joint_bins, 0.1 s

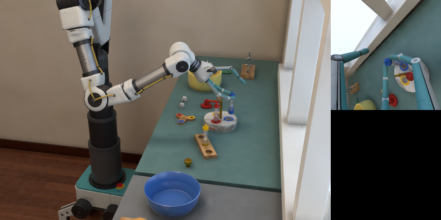R joints 14 17 -8 110 -151 71 -9, 638 -85 152, 70 32 -65, -59 -27 -76, 53, tips 0 -63 199, 17 8 200, -16 7 200. Torso joints 501. Base. Camera 814 -1703 927, -24 85 -47, 96 27 -1

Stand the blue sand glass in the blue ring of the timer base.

127 128 128 128 127 127 128 55 128 128 128 128 128 128 128 128 128 128 128 128 128
